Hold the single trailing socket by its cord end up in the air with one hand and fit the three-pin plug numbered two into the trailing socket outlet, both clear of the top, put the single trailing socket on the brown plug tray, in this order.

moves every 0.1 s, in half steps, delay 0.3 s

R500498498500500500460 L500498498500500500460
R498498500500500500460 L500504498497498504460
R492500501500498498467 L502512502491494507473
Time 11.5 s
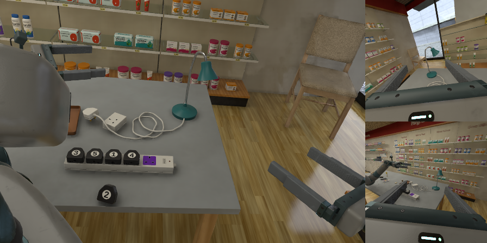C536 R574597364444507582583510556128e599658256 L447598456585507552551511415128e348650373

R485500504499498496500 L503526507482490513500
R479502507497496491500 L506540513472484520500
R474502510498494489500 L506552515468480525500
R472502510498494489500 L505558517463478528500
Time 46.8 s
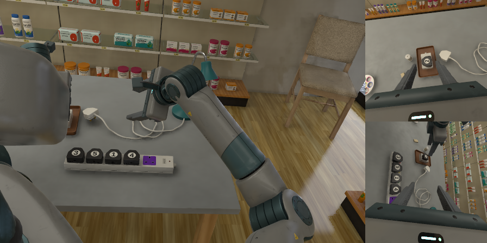C536 R479616427450563559507435576077e566614336 L412639453489582556598501518064e345618392

hold
hold
hold
hold
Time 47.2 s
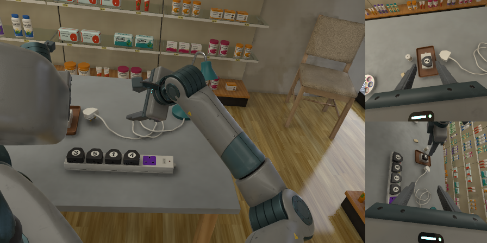C536 R479616427450563559507435576077e566614336 L412639453489582556598501518064e345617392

hold
hold
hold
hold
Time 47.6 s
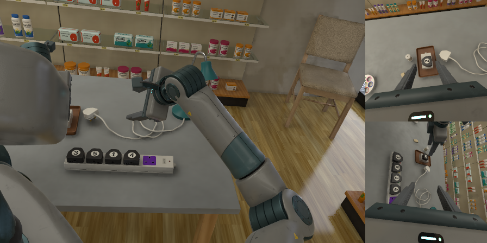C536 R479616427450563559507435576077e566614336 L412639453489582556598501518064e345617392

done
